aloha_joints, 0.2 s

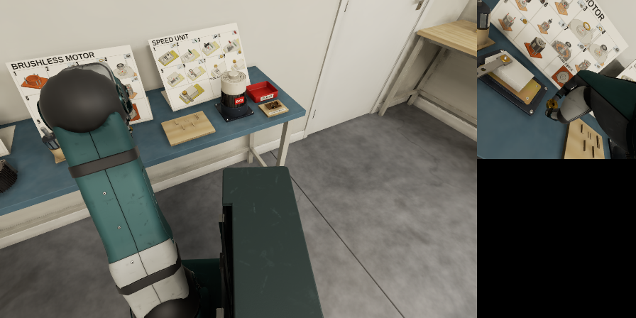R joints 67 28 95 19 0, 317 -572 88, 0 -2 -100, 39 -92 2, 9, tips 15 31 124, 15 64 125, 7 45 62. Torso joints 490. Base. Head -92 48. Camera -63 94 641, -2 -67 -74, -100 4 0
[1.172, 0.487, 1.659, 0.332, -0.008, 0.09, 0.015, 0.031, 0.124, 0.015, 0.064, 0.125, 0.007, 0.045, 0.062, 0.490, 0.000, 0.000, 0.000, -1.607, 0.836]

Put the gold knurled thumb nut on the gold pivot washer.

[1.089, 0.527, 1.597, 0.351, 0.001, 0.00, 0.017, 0.047, 0.119, 0.018, 0.047, 0.120, 0.007, 0.045, 0.063, 0.490, 0.000, 0.000, 0.000, -1.605, 0.837]
